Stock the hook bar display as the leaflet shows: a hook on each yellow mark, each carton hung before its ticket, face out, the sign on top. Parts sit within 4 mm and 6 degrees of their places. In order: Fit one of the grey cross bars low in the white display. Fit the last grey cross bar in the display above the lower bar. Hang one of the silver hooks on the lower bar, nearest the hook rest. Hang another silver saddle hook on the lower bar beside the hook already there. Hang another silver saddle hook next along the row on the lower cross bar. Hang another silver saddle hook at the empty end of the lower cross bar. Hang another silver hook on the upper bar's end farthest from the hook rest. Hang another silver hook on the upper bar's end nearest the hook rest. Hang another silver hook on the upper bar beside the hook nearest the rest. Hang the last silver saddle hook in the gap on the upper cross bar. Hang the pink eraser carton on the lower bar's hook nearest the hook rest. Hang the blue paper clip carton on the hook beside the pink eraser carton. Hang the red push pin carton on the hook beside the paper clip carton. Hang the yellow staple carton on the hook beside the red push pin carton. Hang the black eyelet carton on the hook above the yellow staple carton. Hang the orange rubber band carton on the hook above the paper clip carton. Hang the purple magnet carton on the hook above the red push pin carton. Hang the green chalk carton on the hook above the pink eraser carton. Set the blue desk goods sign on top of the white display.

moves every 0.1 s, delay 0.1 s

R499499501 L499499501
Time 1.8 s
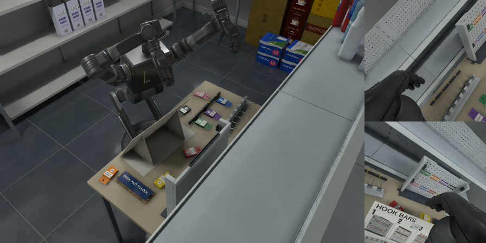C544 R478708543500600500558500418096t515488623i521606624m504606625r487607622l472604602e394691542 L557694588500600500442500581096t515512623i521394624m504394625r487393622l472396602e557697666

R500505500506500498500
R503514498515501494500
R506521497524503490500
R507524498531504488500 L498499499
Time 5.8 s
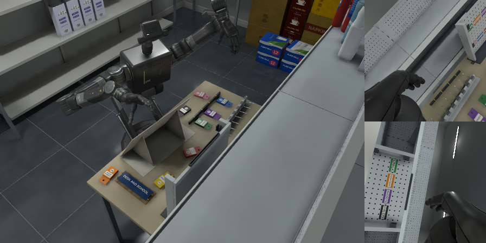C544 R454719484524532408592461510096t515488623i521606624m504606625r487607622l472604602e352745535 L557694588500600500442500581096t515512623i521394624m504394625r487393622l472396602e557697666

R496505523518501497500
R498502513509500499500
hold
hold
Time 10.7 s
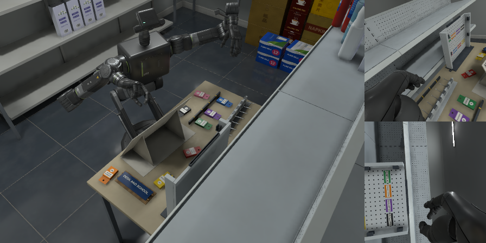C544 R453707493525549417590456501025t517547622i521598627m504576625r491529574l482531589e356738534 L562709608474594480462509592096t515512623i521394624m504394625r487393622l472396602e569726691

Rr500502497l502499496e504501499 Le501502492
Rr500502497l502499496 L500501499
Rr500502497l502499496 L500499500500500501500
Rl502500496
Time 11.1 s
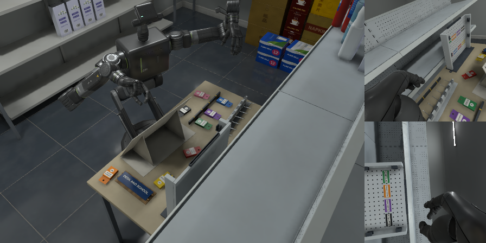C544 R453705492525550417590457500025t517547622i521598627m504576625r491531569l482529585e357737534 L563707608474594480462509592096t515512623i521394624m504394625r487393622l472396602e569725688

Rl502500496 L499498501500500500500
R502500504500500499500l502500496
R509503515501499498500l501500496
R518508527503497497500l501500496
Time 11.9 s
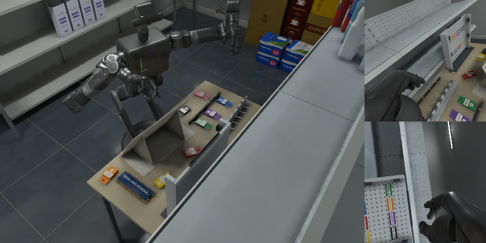C544 R463710506530554421588453501025t517547622i521598627m504576625r491533567l482529576e364739531 L563707608473594481462508592096t515512623i521394624m504394625r487393622l472396602e569725688

R530517546509498498500l501501496
R531519546510498499500l501501496
R530519545510498500500l501501496
R530521544511498501500l501501496
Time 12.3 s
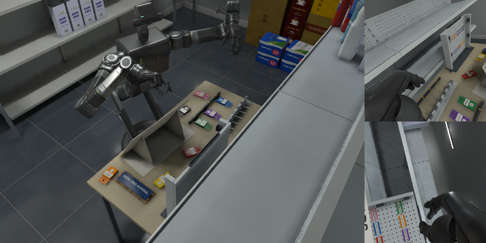C544 R476717524534562429587450498025t517547622i521598627m504576625r491533567l482530571e381741525 L563707608473594481462508592096t515512623i521394624m504394625r487393622l472396602e569725688

R529523543512499502500l501501497
R529525542513500502500l501502497
R528526541513500502500l501502497
R528528541513500503500l501502497e550507507
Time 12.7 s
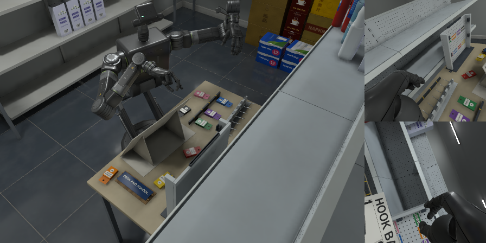C544 R488727542534573441588452492025t517547622i521598627m504576625r491533567l481531567e403743524 L563707608473594481462508592096t515512623i521394624m504394625r487393622l472396602e569725688

R527531539513500503500l500502497e546509511
R527532538513500503500l500502497
R526535536512500503500l500502497
R526536536512500503500
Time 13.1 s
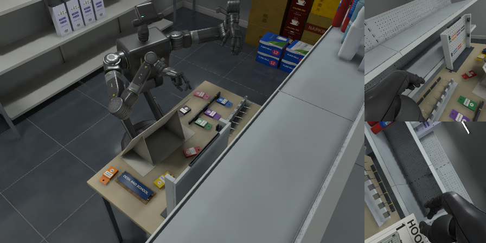C544 R500740558531584454589458483025t517547622i521598626m504576625r491533567l481533563e421747528 L563707608473594481462508592096t515512623i521394624m504394625r487393622l472396602e569725688

R525538534511501502500e530519518
R525538533510502501500l501500499e524505513
R524540532508502501500e520497510
R524541531507502500500e521505514
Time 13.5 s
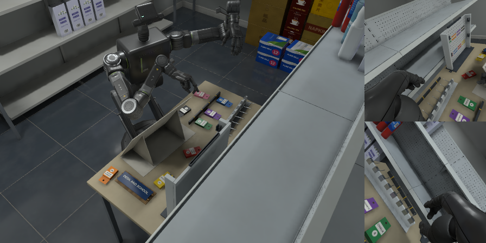C544 R510756572527591467590464476025t517547622i521598626m504576625r491533567l480534561e434753534 L563707608473594481462508592096t515512623i521394624m504394625r487393622l472396602e569725688

R524542530507502500500e522519520
R524543529506503499500e522526524
R523544529505504498500e520526526
R523544528503504498500e518530529
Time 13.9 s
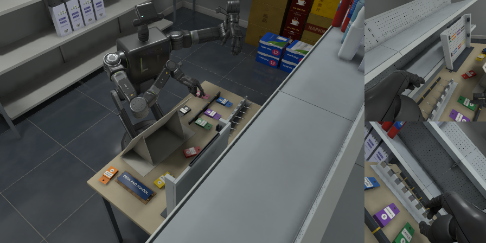C544 R521773584525593475590467470025t517547622i521598626m504576625r491533567l481534561e442758541 L563707608473594481462508592096t515512623i521394624m504394625r487393622l472396602e569725688

R523544528502504497500e516533533
R521542526501505497500e514529532
R518536522501504497500e512520528
R513527516500503497500e509513521
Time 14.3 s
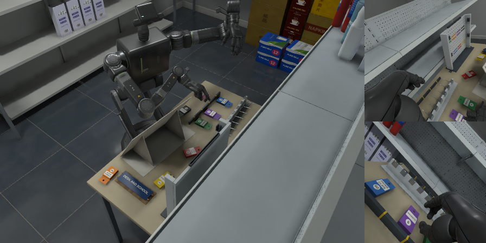C544 R530791595527593476586466463025t517547622i521599626m504576625r491533567l481534561e449770553 L563707608473594481462508592096t515512623i521394624m504394625r487393622l472396602e569725688

R507515509500502498500
hold
hold
hold
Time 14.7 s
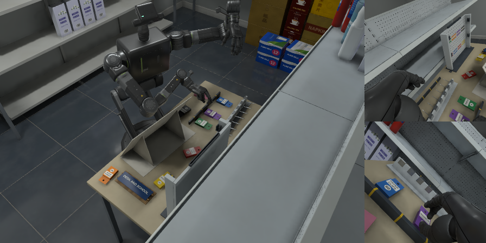C544 R534799600528593476584464460025t517547622i521599626m504576625r491533567l481534561e451774559 L563707608473594481462508592096t515512623i521394624m504394625r487393622l472396602e569725688

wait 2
R498499499
hold
R498499499
hold
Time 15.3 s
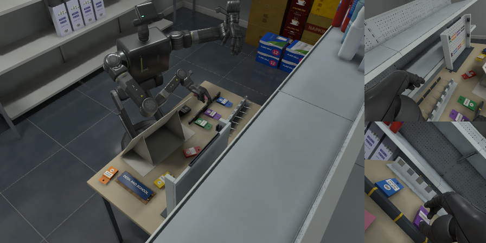C544 R534799599528593476584464460025t517547622i521599626m504576625r491533567l481534561e451774559 L563707608473594481462508592096t515512623i521394624m504394625r487393622l472396602e569725688

hold
Ri500506498
Ri501505499
Ri501503499
Ri501500500
Ri500496501
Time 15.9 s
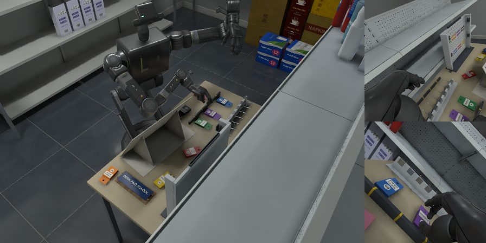C544 R534799599528593476584464460027t517547622i522602625m504576625r491533567l481534561e451774558 L563707608473594481462508592096t515512623i521394624m504394625r487393622l472396602e569725688

Ri499495501
hold
Ri500496500
Ri500496500
Ri500495500
Ri500494500
Ri500494500
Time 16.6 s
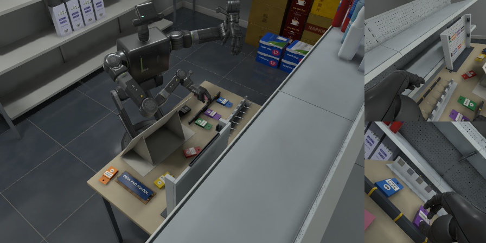C544 R534799599528593476584464460022t517547622i522593626m504576625r491533567l481534561e451774558 L563707608473594481462508592096t515512623i521394624m504394625r487393622l472396602e569725688

Ri500494500
R498504501i500495500
R497514502i500495499
R497520502501499500500e491518508
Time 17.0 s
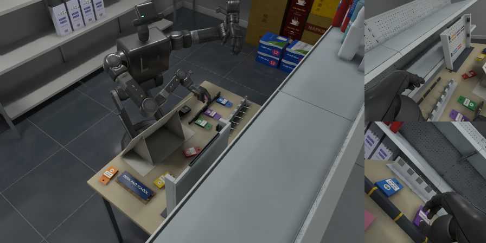C544 R534799600528593476584464460019t517547622i521586626m504576625r491533567l481534561e451774559 L563707608473594481462508592096t515512623i521394624m504394625r487393622l472396602e569725688

R497520502i500497499e489521509
R498518501
R499516500
R499512499e495510507
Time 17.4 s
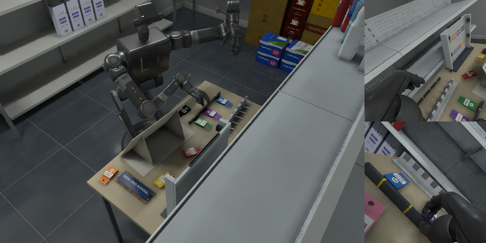C544 R533807600528593477585464461016t517548622i521581625m504576625r491533567l481534561e447781561 L563707608473594481462508592096t515512623i521394624m504394625r487393622l472396602e569725687

hold
R498501500t500499500
Rt500496501
Rt500495501
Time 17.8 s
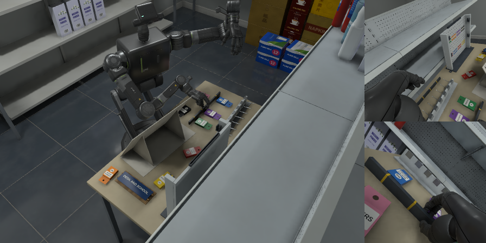C544 R533810600528593477585464461014t517549621i521581625m504576625r491533567l481534561e445783562 L563707608473594481462508592096t515512623i521394624m504394625r487393622l472396602e569725688

Rt502499500i500492500m500492500
Rt502497502i501494502m499493502
Rt504505498i501488499m500487496
Rt506517490i500487498m500487495
Ri500486497m501487495
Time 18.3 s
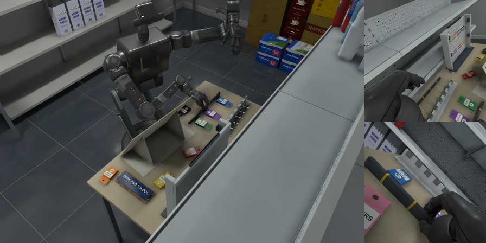C544 R533810600528593477585464461007t518550620i522574626m503570626r491533567l481534561e445783562 L563707608473594481462508592096t515512623i521394624m504394625r487393622l472396602e569725688

Rt503516491i500486497m501487495
Rt501515491
Rt500515491
Rt499516491
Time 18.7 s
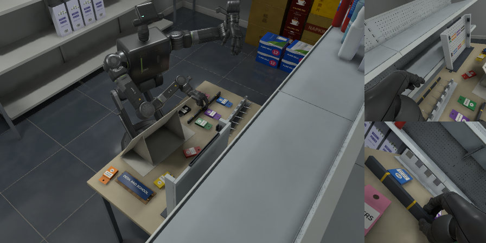C544 R533810600528593477585464461003t520551620i523570625m504567625r491533567l481534561e445783562 L563707608473594481462508592096t515512623i521394624m504394625r487393622l472396602e569725688

Rt498516491m500489495
Rt497517490
hold
hold
R499487500
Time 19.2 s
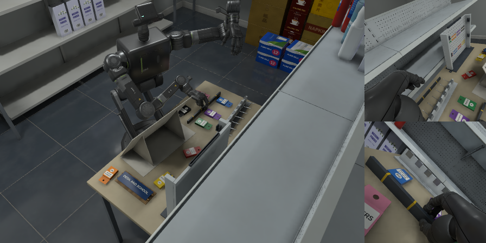C544 R533811600528593477585464461003t519551619i523570626m504566624r491533567l481534561e445783562 L563707608473594481462508592096t515512623i521394624m504394625r487393622l472396602e569725688

R500476498
R502468486498497495500
R504468472496494490500
R505466462495491486500e478481463
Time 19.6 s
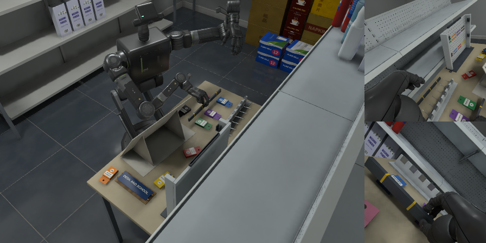C544 R534802597532592476584461463003t519551620i523570626m504567624r491533567l481534561e446781560 L563707608473594480462508592096t515512623i521394624m504394625r487393622l472396602e569725688

R505463459494488485500e474478460
R505460459492487485500e472475461
R504458461491487486500e472474465
R502454464490487489500e474469468
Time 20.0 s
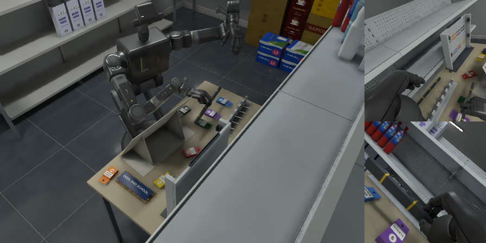C544 R537787581553581475579442481003t519550620i523570626m504566624r491533567l481534561e435773545 L563707607473594481462508592096t515512623i521394624m504394625r487393622l472396602e569725688

R499452467489487492500e476465470
R497450469486487496500e479455471
R496451471485488500500e482446474
R495456474485490504500e486441479
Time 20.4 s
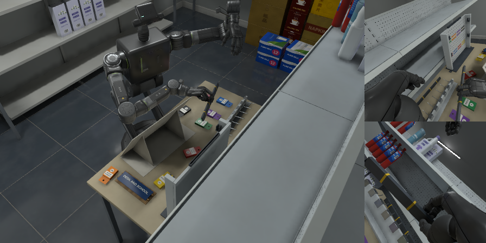C544 R538768568565571473575434505003t519550620i523570626m504566624r491533567l481534561e426759533 L563707608473594481462508592096t515512623i521394624m504394625r487393622l472396602e569725688

R494464476486493507500e489442485
R495471478488496508500e493446491
R496476480489497509500
R496479480490498510500
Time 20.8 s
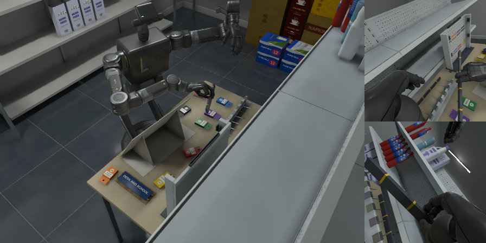C544 R536755558561571465579444524003t519550620i523570626m504566624r491533567l481534561e421736526 L563707608473594481462508592096t515512623i521394624m504394625r487393622l472396602e569725688

R496480479490499511500
R497482477490500511500
R497483476491500511500
R498485477492500511500
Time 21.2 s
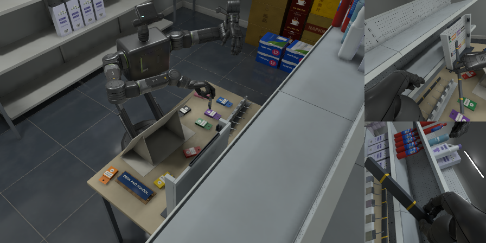C544 R535748549550574456586460532003t519550620i523570626m504566624r491533567l481534561e419718527 L563707608473594481462508592096t515512623i521394624m504394625r487393622l472396602e569725688

R498487479493500510500
R498492487495500506500
R498496495
hold
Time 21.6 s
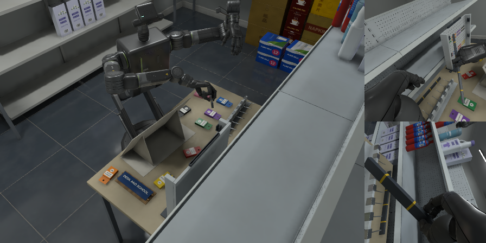C544 R534744542542576450590473535003t519550620i523570626m504566624r491533567l481534561e419706530 L563707608473594481462508592096t515512623i521394624m504394625r487393622l472396602e569725688

hold
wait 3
R498499501
hold
hold
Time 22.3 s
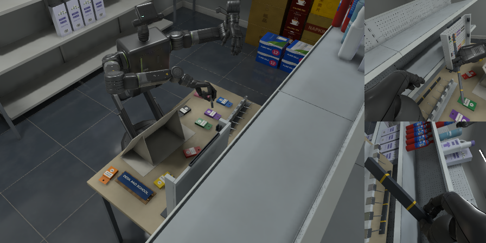C544 R534745542542576450590473535003t519550620i523570626m504566624r491533567l481534561e419705530 L563707608473594481462508592096t515512623i521394624m504394625r487393622l472396602e569725688

hold
B504501502
B514504506
B526508510
B530509511
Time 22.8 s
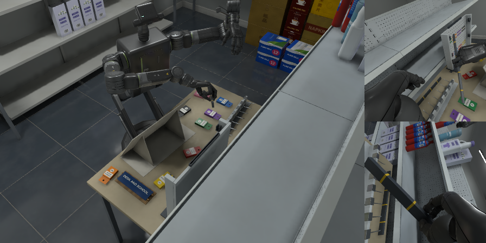C544 R536744542543575450589473535003t519550620i523570626m504566624r491533567l481534561e422706528 L564707608474594480461509592096t515512623i521394624m504394625r487393622l472396602e571725687

B523507508
hold
hold
hold
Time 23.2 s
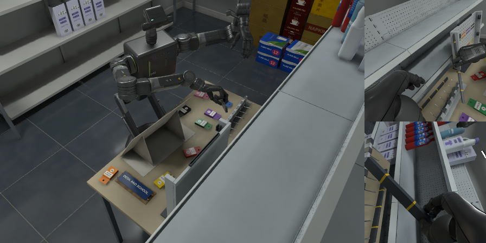C544 R550746536543576452589474537003t519550620i523570626m504566624r491533567l481534561e432706522 L576709602473594480459507591096t515512623i521394624m504394625r487393622l472396602e578725684

hold
hold
hold
hold
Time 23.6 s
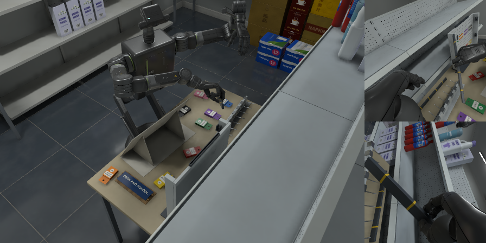C544 R546744538544575451589473537003t519550620i523570626m504566624r491533567l481534561e432705522 L572707605474594480459509591096t515512623i521394624m504394625r487393622l472396602e577725685

hold
hold
hold
hold
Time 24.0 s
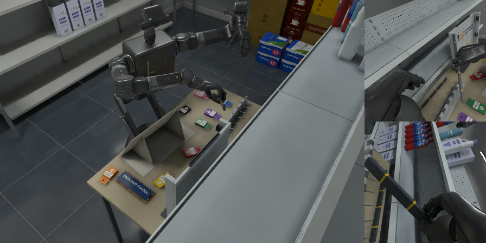C544 R547745537544576451589473537003t519550620i523570626m504566624r491533567l481534561e432705522 L573707604474594480459508591096t515512623i521394624m504394625r487393622l472396602e577725684

R486500493501503499500
R472501485502507497500
R462501472505510497500
R460502463507512498500e461509491
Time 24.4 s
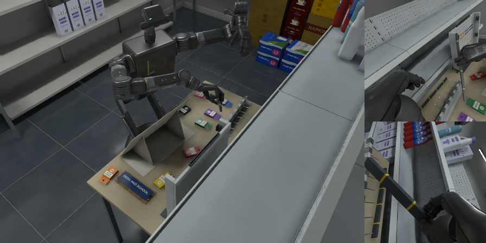C544 R542745535543575450590471533003t519550620i523570626m504566624r491533567l481534561e427707520 L574708604474594480459508591096t515512623i521394624m504394625r487393622l472396602e577725685

R463504455510512499500e461507494
R468506451512512499500e464507496
R472507449513512499500
R474508447514512500500
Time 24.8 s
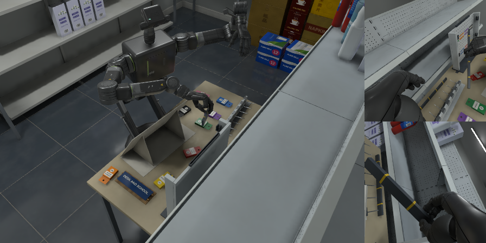C544 R528747518537581454593466515003t519550620i523570626m504566624r491533567l481534561e411711517 L573707604474594480459508591096t515512623i521394624m504394625r487393622l472396602e577725685

R475509445514511500500
R477508445514511499500
R477509446513512498500e486505500
R477510446512512498500
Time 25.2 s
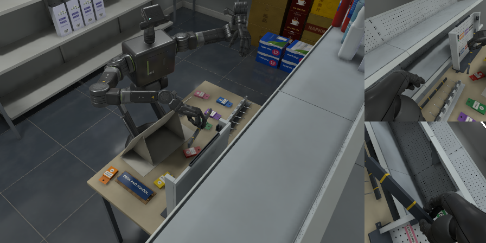C544 R518751497531588465593465493003t519550620i523570626m504567624r491533567l481534561e402714517 L573707604474594480459508591096t515512623i521394624m504394625r487393622l472396602e577725685

R477510446510513497500
R476512446509513497500
R475513448508514497500
R474513451506515497500e497508499
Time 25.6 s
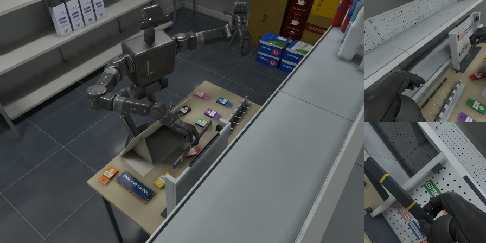C544 R509756476529592474589464472003t519550620i523570626m504566624r491533567l481534561e398718516 L573707604474594480459508591096t515512623i521394624m504394625r487393622l472396602e577725685

R476511459503514498500e496506500
R480508470501511499500e497504500
R488505484500507500500e499502500
hold
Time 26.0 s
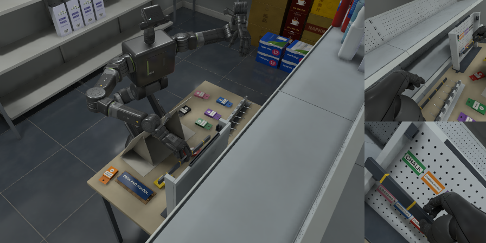C544 R500762459526593475581464454003t519550620i523570626m504566624r491533567l481534561e397721516 L573707604474594480459508591096t515512623i521394624m504394625r487393622l472396602e577725685

hold
hold
hold
hold
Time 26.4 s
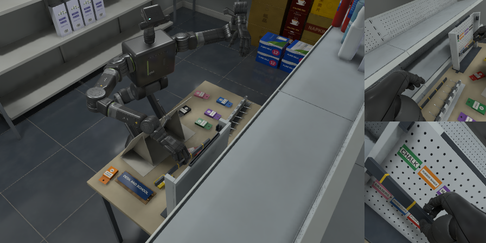C544 R499762458525593473580464452003t519550620i523570626m504566624r491533567l481534561e397721516 L573707604474594480459508591096t515512623i521394624m504394625r487393622l472396602e577725685

hold
hold
R500498501
R500498501500500499500
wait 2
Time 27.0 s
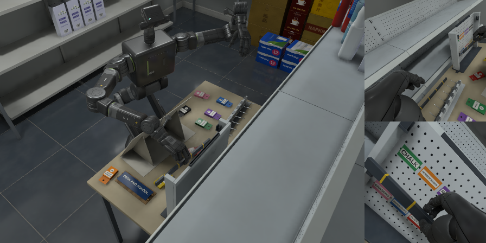C544 R499762458526593474580464452003t519550620i523570626m504566624r491533567l481534561e397721516 L573707604474594480459508591096t515512623i521394624m504394625r487393622l472396602e577725685

R507499494501499500500
R515499487503498501500
R521499483504498501500
R521499485503498501500
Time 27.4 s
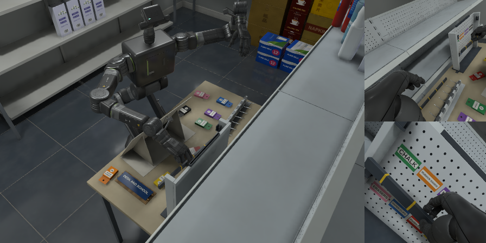C544 R503763454526594477581466452003t519550620i523570626m504567624r491533567l481534561e401722516 L573707604474594480459508591096t515512623i521394624m504394625r487393622l472396602e577725685

R515499492
R509498500501499500500
R503497501500498500500
R502497500500497500500
